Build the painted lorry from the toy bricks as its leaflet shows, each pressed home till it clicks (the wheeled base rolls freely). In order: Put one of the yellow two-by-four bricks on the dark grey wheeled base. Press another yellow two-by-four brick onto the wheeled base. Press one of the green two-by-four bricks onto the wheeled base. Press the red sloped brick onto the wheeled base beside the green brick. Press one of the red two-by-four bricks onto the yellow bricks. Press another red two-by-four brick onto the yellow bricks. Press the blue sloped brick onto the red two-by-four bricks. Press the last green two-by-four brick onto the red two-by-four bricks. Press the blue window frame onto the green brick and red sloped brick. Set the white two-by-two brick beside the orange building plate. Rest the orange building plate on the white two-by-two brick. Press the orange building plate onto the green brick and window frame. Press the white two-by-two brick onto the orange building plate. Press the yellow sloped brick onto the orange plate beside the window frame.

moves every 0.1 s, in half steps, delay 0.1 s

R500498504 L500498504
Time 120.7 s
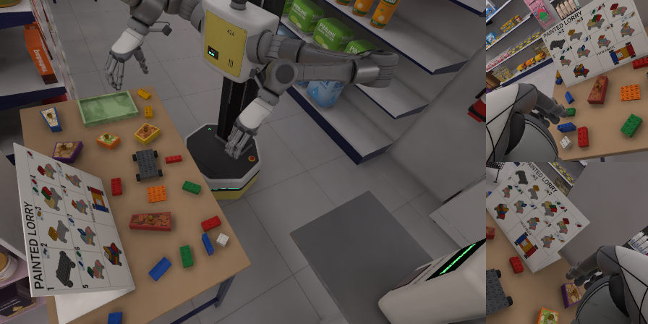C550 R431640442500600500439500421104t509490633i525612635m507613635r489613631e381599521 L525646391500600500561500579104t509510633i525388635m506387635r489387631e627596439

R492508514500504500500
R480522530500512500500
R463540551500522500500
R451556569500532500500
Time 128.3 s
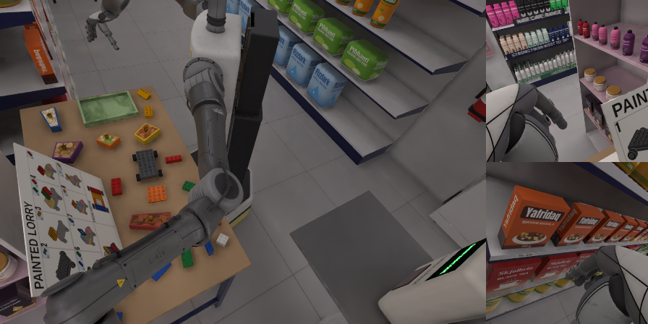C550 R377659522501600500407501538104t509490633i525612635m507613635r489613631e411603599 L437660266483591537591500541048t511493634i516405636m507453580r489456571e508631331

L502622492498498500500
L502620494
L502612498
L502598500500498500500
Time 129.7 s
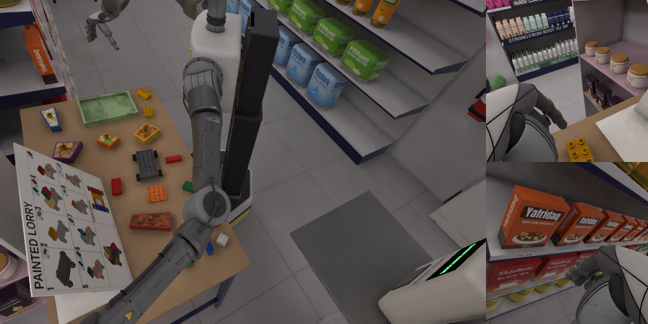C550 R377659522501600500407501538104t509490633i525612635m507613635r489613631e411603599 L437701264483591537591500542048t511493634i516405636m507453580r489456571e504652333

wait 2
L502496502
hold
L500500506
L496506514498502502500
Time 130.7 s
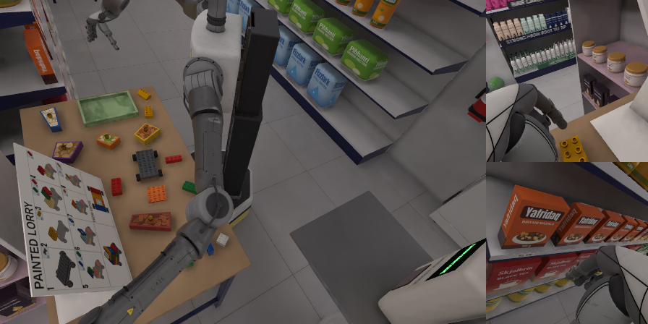C550 R377659522501600500407501538104t509490633i525612635m507613635r489613631e411603599 L436705266483591537591500541048t511493634i516405636m507453580r489456571e505655334

L504520502
L502508502
L502502502
hold
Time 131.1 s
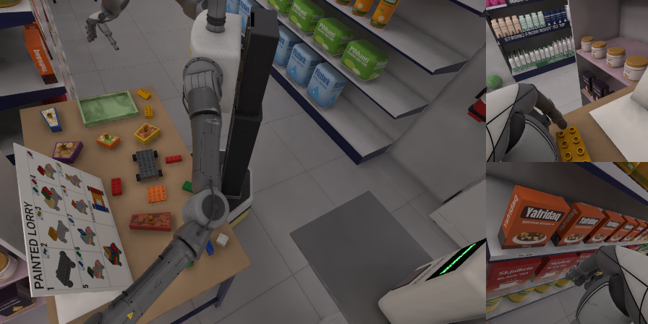C550 R377659522501600500407501538104t509490633i525612635m507613635r489613631e411603599 L436710266483591537591500541048t511493634i516405636m507453580r489456571e503657334

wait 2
Lt501497500i500502500
Lt501495500i500504500
hold
Lt501496500i500504500
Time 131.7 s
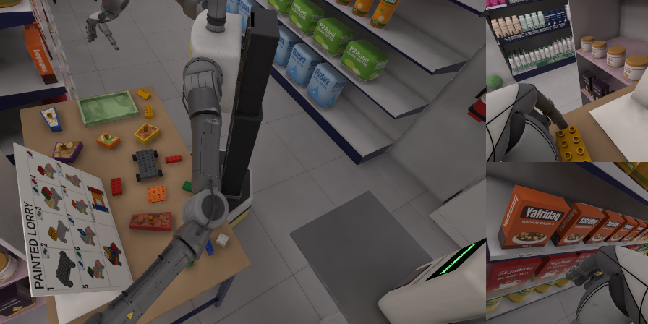C550 R377659522501600500407501538104t509490633i525612635m507613635r489613631e411603599 L436710266483591537591500541043t512490634i516408636m507453580r489456571e503657334

Lt501496500i500504500
Li500504500
Lt500496500i500505500
Lt501482498i502518498m500500497r500500497
Lt502469494i503531494
Lt503464492i504534492m500500496r500500497
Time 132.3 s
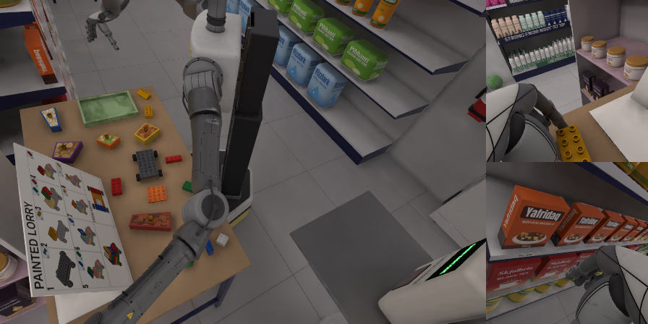C550 R377659522501600500407501538104t509490633i525612635m507613635r489613631e411603599 L436710266483591537591500541038t513486634i517412636m507453578r489456570e503657334

Lt503463491i503536491m500500497r500500497
Lt503464492m500500497r500500497
Lt503464491m500500497r500500497
Lt503464491m500500497r500499497
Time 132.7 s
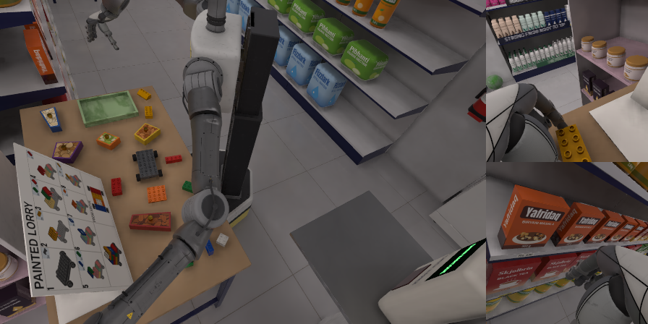C550 R377659522501600500407501538104t509490633i525612635m507613635r489613631e411603599 L436710266483591537591500541037t513485634i516412635m507453574r489456566e503657334

Lt503464491m500500497r500499497
L502490502t503464491m500500497r500499497
L502476502t503464491m500500497r500499497e504484496
L506450504500502500500t503464491m500499497
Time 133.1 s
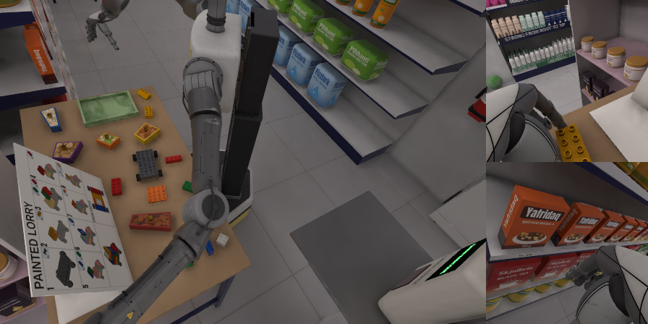C550 R377659522501600500407501538104t509490633i525612635m507613635r489613631e411603599 L436709266483591537591500541037t513485634i516412635m507453570r489455562e503657334

L512418506500504500500t502464491r500499499
L526398512500510500500t502464491r500499499
L540392519500520500500t502464491
L554398529500528500500t502464491
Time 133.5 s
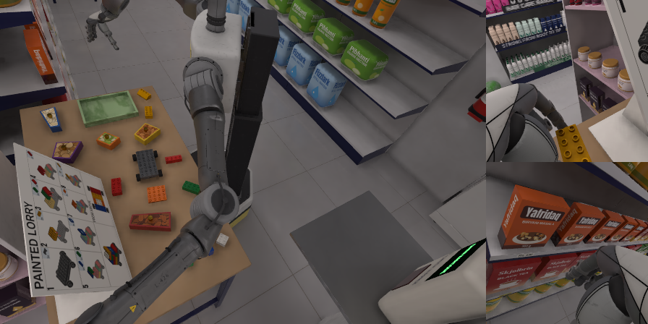C550 R377659522501600500407501538104t509490633i525612635m507613635r489613631e411603599 L440691267486592537594500535037t513485634i516412635m507452568r489454560e509649333

L563412537500536500500t502464491
L565428547502542500500t502464491
L559442559504546500500t502464491e520468502
L547452573504550500500t502464491
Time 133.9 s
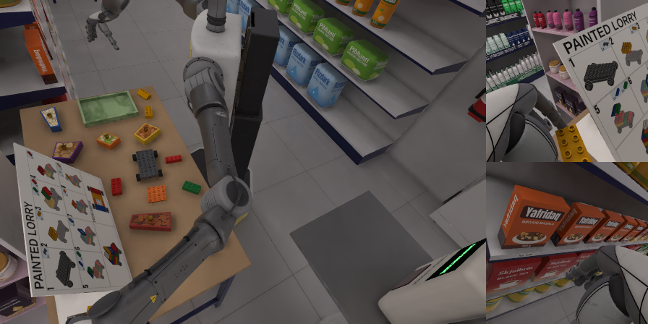C550 R377659522501600500407501538104t509490633i525612635m507613635r489613631e411603599 L454673276496592539600501509037t513485634i516412635m507452568r489454560e516640333

L535456585502552500500t502464491
L520458600502554498500t502464491
L502458612502552498500t502464491e530480508
L484462618504548500500t502464491e526470506
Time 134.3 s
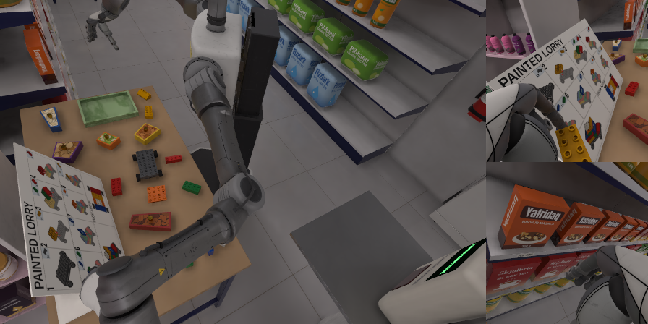C550 R377659522501600500407501538104t509490633i525612635m507613635r489613631e411603599 L460664295512592536595499470037t513485634i516412635m507452568r489454560e523639335

L476466620504544500500t502464491
L470470618504540500500t502464491
L466476619504536500500t501464491
L464480619504534500500t501464491e490498496
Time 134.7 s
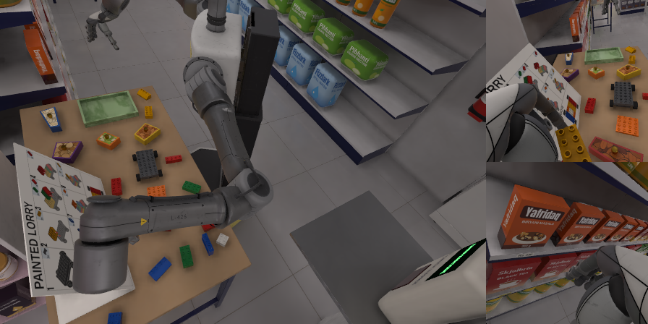C550 R377659522501600500407501538104t509490633i525612635m507613635r489613631e411603599 L454657321524592531581498441037t513485634i516412635m507452568r489454560e528635336

L466482621504530502500t501464491e486492494
L466486623504528502500t501464491e480492492
L468490623504526502500t501464491e468508490
L468492621504522500500t501464491e464506489
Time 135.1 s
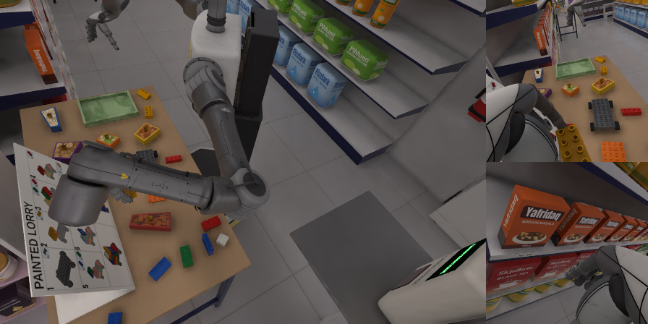C550 R377660522501600500407501538104t509490633i525612635m507613635r489613631e411603599 L447654347531592524565498424037t513485634i516412635m507452568r489454560e525634335

L470498622502520502500t501464491e466494489
L472504624502520502500t501464491e462482489
L476512622504518502500t501464491e456476491
L478524620504516502500t501464491e456474489
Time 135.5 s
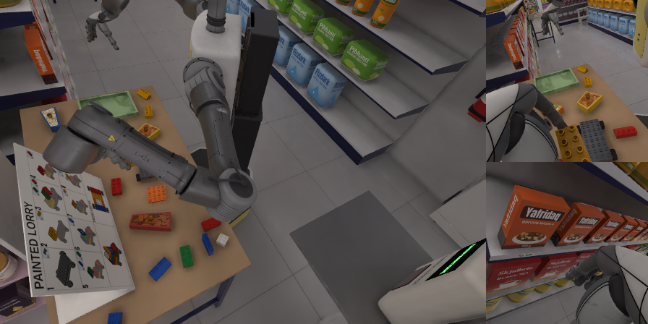C550 R377659522501600500407501538104t509490633i525612635m507613635r489613631e411603599 L440654373535592519552498414037t513485634i516412635m507452568r489454560e517632333

L480538616502514502500t501464491e448472489
L480552608502512502500t501464491i505536491e442464491
L483570598504512504500t501464491e442450495
L487588582504508504500t500464491e438432501
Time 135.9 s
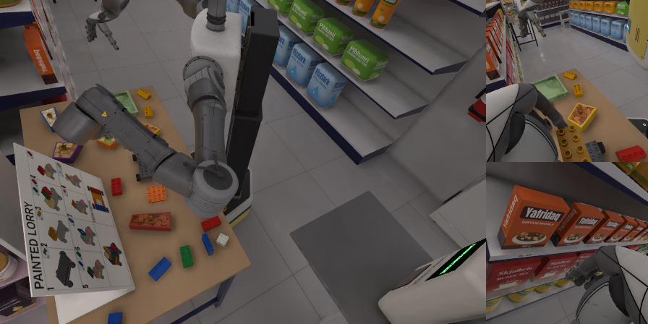C550 R377659522501600500407501538104t509490633i525612635m507613635r489613631e411603599 L436665397538591515541498409037t513485634i517412635m507452568r489454560e505624331

L491600564502506504500t500464491e424420509
L495604544502504504500t501464491e410406519
L498600526t501464491e387380542
L498580512t501464491e385396552
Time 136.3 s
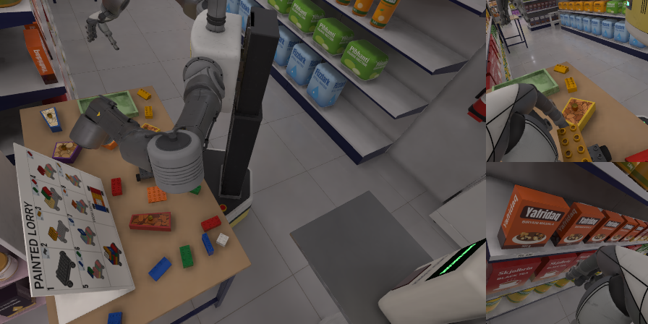C550 R377659522501600500407501538104t509490633i525612635m507613635r489613631e411603599 L434687410539591514536499407037t513485634i518412636m507452568r489454560e487605333

L498554504t501464491e421448537
L498530500t501464491
Lt501464491
Lt501464491
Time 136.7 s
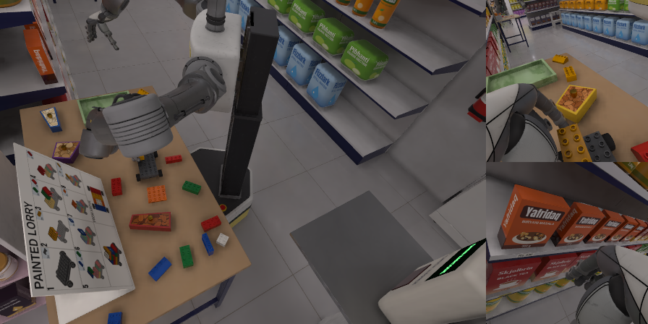C550 R377660522501600500407501538104t509490633i525612635m507613635r489613631e411603599 L434697410538591515536500407037t513485634i518412636m507452568r489454560e469590341

L502498500t502464491
Lt502464491
Lt502464491
Lt502464491
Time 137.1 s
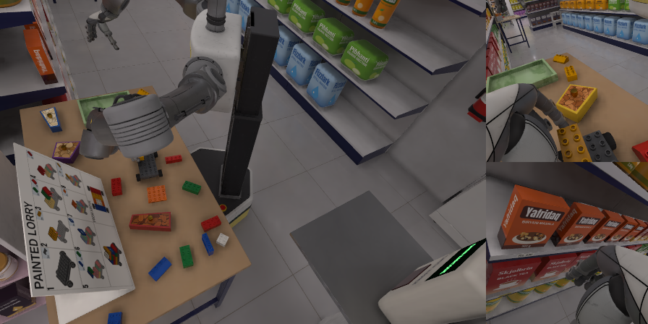C550 R377660522501600500407501538104t509490633i525612635m507613635r489613631e411603599 L433697410537592515537500407037t513485634i518412636m507452568r489454560e469590341

L504498500t502464491
Lt502464491
L502498500t502464491
Lt503464491
Lt503464491
Lt503464491
